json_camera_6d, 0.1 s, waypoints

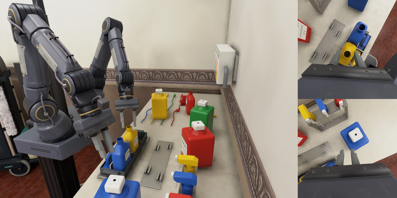R -128 160 558, 34 93 11, -60 31 -74, 20. L -94 122 858, 10 99 -11, -99 9 -12, 43. Base. Camera 593, -4 -93 -35
{"right": {"position": [-0.128, 0.160, 0.558], "rotation": [0.725, -0.184, -0.664, -0.599, 0.308, -0.739], "gripper": 0.020}, "left": {"position": [-0.094, 0.122, 0.858], "rotation": [0.106, -0.126, -0.986, -0.989, 0.090, -0.118], "gripper": 0.043}, "base": [0.000, 0.000, 0.000]}

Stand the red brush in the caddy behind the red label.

{"right": {"position": [-0.128, 0.160, 0.558], "rotation": [0.732, -0.186, -0.655, -0.589, 0.310, -0.746], "gripper": 0.020}, "left": {"position": [-0.089, 0.096, 0.861], "rotation": [0.107, -0.125, -0.986, -0.989, 0.086, -0.119], "gripper": 0.043}, "base": [0.000, 0.000, 0.001]}
